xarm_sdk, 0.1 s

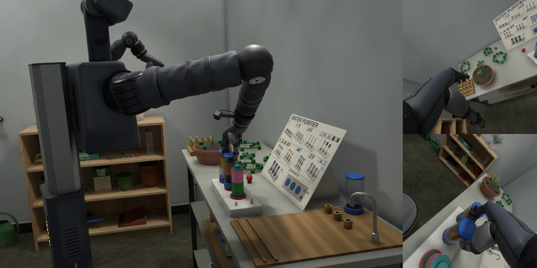R 466 -110 163, -1 0 -100, 17 99 0, 49, tips 15 14 124, 24 78 125, 6 78 125, -10 42 56, -22 42 51. L 403 378 427, 0 0 -100, -98 18 0, 96, tips 15 12 123, 21 -106 124, 4 -106 125, -13 -107 122, -28 -104 102. Base. Camera -261 -1140 502, 50 85 -20, 86 -51 -5
right.set_servo_cartesian([466.1, -109.7, 162.8, -180.0, -0.4, 170.3])
right.set_gripper_position(435)
right.move_thumb(14.7, 14.2, 124.2)
right.move_index(24.3, 78.2, 125.1)
right.move_middle(6.4, 78.4, 124.9)
right.move_ring(-10.0, 42.1, 56.1)
right.move_little(-21.7, 41.6, 51.1)
left.set_servo_cartesian([402.8, 377.5, 427.1, -180.0, 0.2, -100.2])
left.set_gripper_position(850)
left.move_thumb(15.1, 12.0, 123.1)
left.move_index(21.1, -105.7, 124.2)
left.move_middle(4.0, -106.2, 125.3)
left.move_ring(-12.5, -106.9, 121.5)
left.move_little(-28.1, -104.4, 102.2)
base.move(0.0, 0.0, 0.0)

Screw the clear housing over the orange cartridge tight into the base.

right.set_servo_cartesian([465.0, -108.6, 161.7, -179.8, 0.3, 156.9])
right.set_gripper_position(304)
right.move_thumb(17.2, 33.1, 121.2)
right.move_index(23.3, 70.7, 124.3)
right.move_middle(6.3, 69.8, 123.1)
right.move_ring(-10.6, 42.6, 55.6)
right.move_little(-21.0, 40.9, 51.9)
left.set_servo_cartesian([403.4, 378.4, 426.8, -180.0, 0.2, -100.2])
